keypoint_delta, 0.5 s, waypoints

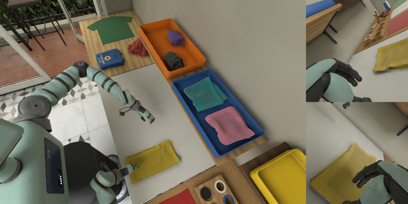R -116 864 81, 5 99 11, 93 -9 36, 37, tips 13 14 104, 18 64 105, 3 64 105. L -24 799 337, 21 96 -17, -90 26 36, 34, tips 13 -16 105, 18 -63 105, 4 -63 106. Base. Camera 1696, 1 86 51, 100 -1 0

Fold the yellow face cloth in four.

R501520498494500499506499503t500497501i500503500m500503500 L500500500t500499500i500500500m500500500 B500500500
